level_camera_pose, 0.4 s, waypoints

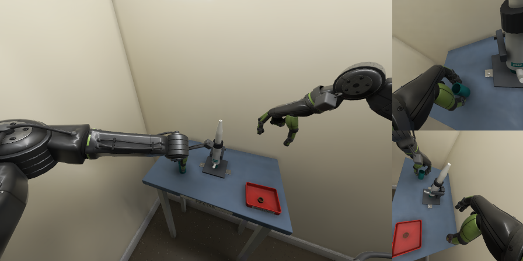R 260 266 353, 0 100 -1, -61 1 79, 70, tips 15 4 124, 24 89 125, 7 90 125, -10 40 66, -21 39 60. L -60 441 381, 1 100 0, 22 0 -97, 34, tips 15 -22 124, 23 -70 125, 6 -71 125, -10 -40 66, -22 -39 60. Base. Camera 485, 0 57 82, 100 0 0
R565566338500600499439501579070t500500500i500500500m500500500r500500500l500500500 L485610345501600500522500403034t500500500i500500500m500500500r500500500l500500500 B500500500

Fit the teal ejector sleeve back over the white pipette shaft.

L485610345501600500522500403024t500497500i500506500m500506500
